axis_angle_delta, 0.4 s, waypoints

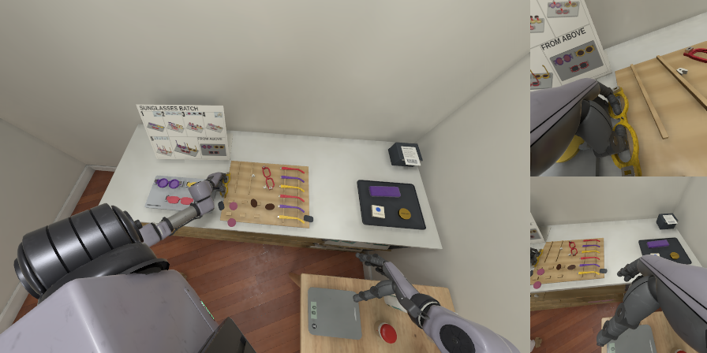R 365 -174 1144, -43 37 -82, 90 28 -34, 96, tips 15 -12 123, 26 105 124, 5 106 125, -16 106 122, -40 102 103. L 307 456 824, 19 -22 -96, -63 -77 5, 9, tips 15 -28 108, 22 -60 109, 5 -44 70, -11 -40 62, -27 -38 56. Base. Head 46 65. Camera 202 43 1727, 29 30 -91, 71 -70 0

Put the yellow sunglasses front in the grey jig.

right thumb: 0.0 0.0 0.0; index: 0.0 0.0 0.0; ring: 0.0 0.0 0.0
left position: 0.0 0.0 0.2; gripper: 0.0; thumb: 0.1 -0.7 -0.2; index: 0.0 0.7 -0.2; middle: 0.0 0.0 -0.5; ring: 0.0 -0.1 -0.4; little: 0.0 -0.1 -0.3
base: 0.0 0.0 0.0
